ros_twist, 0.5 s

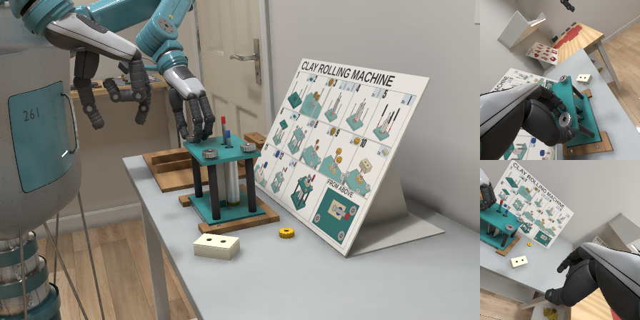R 448 -303 262, 0 0 -100, 97 26 0, 24, tips 15 19 125, 15 74 125, 6 43 74. L 446 38 151, 4 -3 -100, -78 63 -5, 35, tips 17 -22 124, 24 -73 126, 6 -70 125. Base. Camera 730 -923 393, -19 94 -29, 98 17 -8

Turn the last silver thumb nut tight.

right_twist: {linear: {x: 0.000, y: 0.000, z: 0.000}, angular: {x: 0.00, y: 0.00, z: 0.00}}
right_gripper: {position: 0.025}
right_thumb: {thumb_x: 0.000, thumb_y: 0.000, thumb_z: 0.000}
right_index: {index_x: 0.000, index_y: 0.000, index_z: 0.000}
right_middle: {middle_x: 0.000, middle_y: 0.000, middle_z: 0.000}
left_twist: {linear: {x: -0.004, y: -0.001, z: 0.000}, angular: {x: 0.00, y: 0.00, z: 0.02}}
left_gripper: {position: 0.022}
left_thumb: {thumb_x: 0.000, thumb_y: -0.015, thumb_z: -0.001}
left_index: {index_x: 0.000, index_y: 0.014, index_z: 0.000}
left_middle: {middle_x: 0.000, middle_y: 0.008, middle_z: 0.002}
cmd_vel: {linear: {x: 0.000, y: 0.000}, angular: {z: 0.000}}
